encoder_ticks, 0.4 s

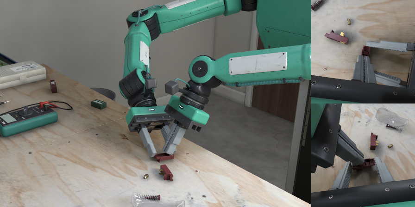R joints 74 27 -91 77 -61 30 -61, 716 27 922, 23 81 -53, 97 -17 16, 49. L joints 90 23 -105 90 -118 61 -112, 708 44 932, 48 -9 -87, -18 -98 1, 1. Torso joints 653. Camera 1341 745 1458, -59 -70 -40, -77 64 1
2888,2354,1015,2924,1352,2384,1356,49,3076,2305,854,3072,710,2741,771,1,653

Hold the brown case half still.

2888,2354,1015,2924,1352,2384,1356,46,3074,2305,853,3069,708,2738,771,0,653
